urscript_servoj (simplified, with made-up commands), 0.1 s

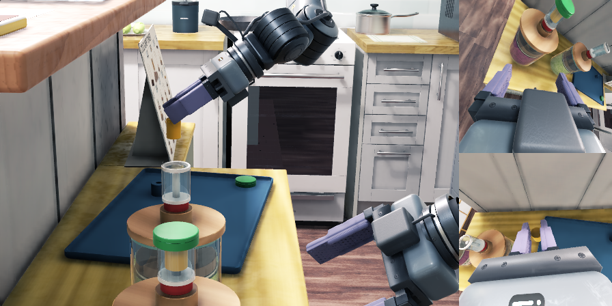R joints 51 49 -117 120 52 -55 -127, 438 -149 264, 81 16 -56, 19 -98 -1, 23. L joints -60 40 -11 121 15 -4 52, 234 281 183, 79 -22 -57, 5 -91 41, 94. Torso joints 651. Base. Camera 320 908 516, 3 -96 -29, -100 -3 1
right: servoj([0.8883, 0.8517, -2.0462, 2.1010, 0.9095, -0.9584, -2.2219])
right: rq_move(193)
left: servoj([-1.0405, 0.7011, -0.1994, 2.1077, 0.2664, -0.0640, 0.8996])
left: rq_move(0)
set_torso([0.651])
set_base([0.000, 0.000, 0.0000])

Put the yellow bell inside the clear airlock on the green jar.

right: servoj([0.9072, 0.7640, -2.0330, 2.1323, 0.9180, -1.0237, -2.2916])
right: rq_move(198)
left: servoj([-1.0405, 0.7016, -0.1990, 2.1075, 0.2659, -0.0636, 0.9004])
